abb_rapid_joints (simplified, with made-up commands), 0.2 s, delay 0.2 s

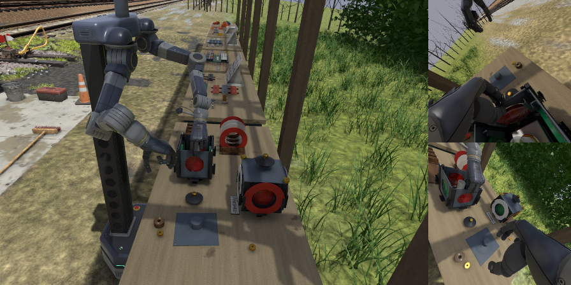R joints 97 49 -39 75 70 -106 -72, 294 -572 301, 0 0 -100, 87 50 0, 58, tips 15 10 124, 24 83 125, 6 83 125, -10 40 66, -21 39 59. L joints -19 73 -106 53 107 -29 -29, 390 -270 182, -2 -6 -100, 0 100 -6, 0, tips 14 -38 124, 24 -52 125, 6 -52 124, -10 -43 56, -22 -42 51. Torso joints 818. Base. Camera 480 -1352 841, 0 87 -48, 100 3 5
T_ROB_R: MoveAbsJ [97.1,49.2,-38.9,75.4,69.9,-106.0,-71.6], v10, fine, tool0;
T_ROB_R: g_MoveTo 57.8;
T_ROB_R: Set_thumb [14.7,10.3,124.2];
T_ROB_R: Set_index [24.0,83.0,125.4];
T_ROB_R: Set_middle [6.2,83.1,125.1];
T_ROB_R: Set_ring [-10.0,40.4,65.8];
T_ROB_R: Set_little [-21.3,38.9,59.3];
T_ROB_L: MoveAbsJ [-19.4,73.0,-106.2,52.9,106.9,-29.2,-29.2], v10, fine, tool0;
T_ROB_L: g_MoveTo 0.0;
T_ROB_L: Set_thumb [14.5,-37.8,123.9];
T_ROB_L: Set_index [23.6,-52.4,125.1];
T_ROB_L: Set_middle [6.4,-52.4,124.3];
T_ROB_L: Set_ring [-9.7,-43.1,55.8];
T_ROB_L: Set_little [-21.9,-41.5,50.8];
Set_torso [818.5];
Set_base [0.0,0.0,0.0];

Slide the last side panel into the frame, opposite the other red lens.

T_ROB_R: g_MoveTo 57.2;
T_ROB_R: Set_thumb [14.7,10.4,124.3];
T_ROB_R: Set_index [24.0,83.1,125.4];
T_ROB_R: Set_ring [-10.0,40.2,65.5];
T_ROB_R: Set_little [-21.0,38.9,59.5];
T_ROB_L: MoveAbsJ [-19.4,72.9,-106.3,52.9,106.9,-29.2,-29.3], v10, fine, tool0;
T_ROB_L: g_MoveTo 17.5;
T_ROB_L: Set_thumb [14.9,-28.6,123.7];
T_ROB_L: Set_index [23.5,-62.5,125.0];
T_ROB_L: Set_middle [6.4,-62.1,125.2];
T_ROB_L: Set_ring [-9.7,-41.6,59.8];
T_ROB_L: Set_little [-21.9,-40.5,54.3];
Set_base [0.0,0.1,0.0];
